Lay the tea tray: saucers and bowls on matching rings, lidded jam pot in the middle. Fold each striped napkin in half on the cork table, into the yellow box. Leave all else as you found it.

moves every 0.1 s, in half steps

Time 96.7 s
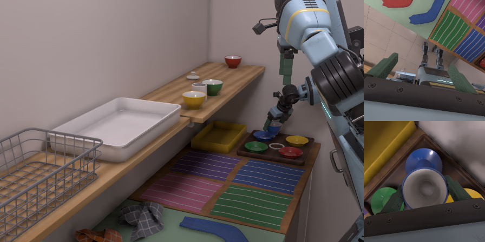C519 R610690773474588539583500555084e698624737 L574579566500600500511500599110e590561501

R500500500
hold
hold
R498500502
R493502507
R484506520
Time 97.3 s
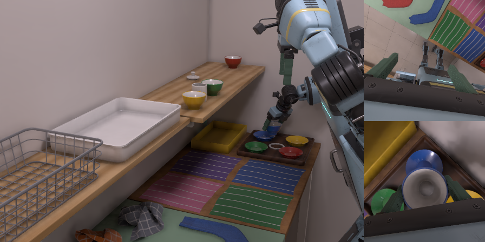C519 R609690774474588539583500555084e697624738 L574579566500600500511500599110e590561501

R478508533500502500500
R475510539
R473510540
R478512535
R483516526
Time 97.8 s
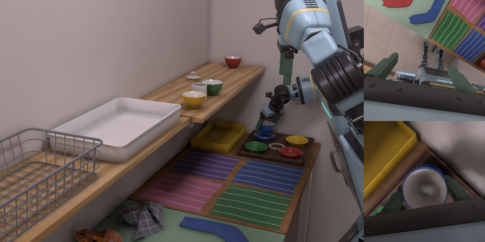C519 R603694784474589539584500555084e688623743 L574579566500600500511500599110e590561501

R490520515e485506508
R497522504
R500518500
R502514498
R500510500
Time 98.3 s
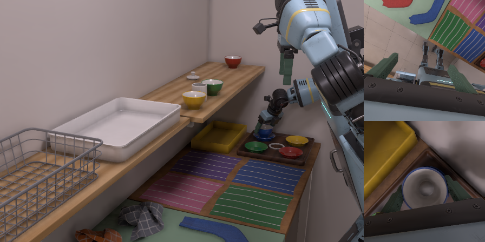C519 R602699785474588539584500555084e686623744 L574579566500600500511500599110e590561501

R500508500
R500506500
hold
R500500500
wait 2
R500500500500500500520
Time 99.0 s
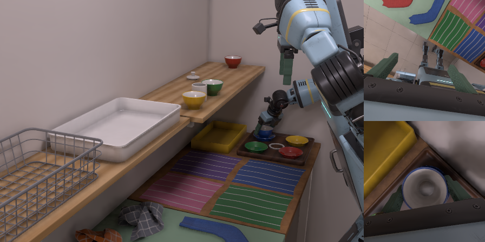C519 R602700785474588539584500555084e685623744 L574579566500600500511500599110e590561501

hold
hold
hold
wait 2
R500496500
R502492498
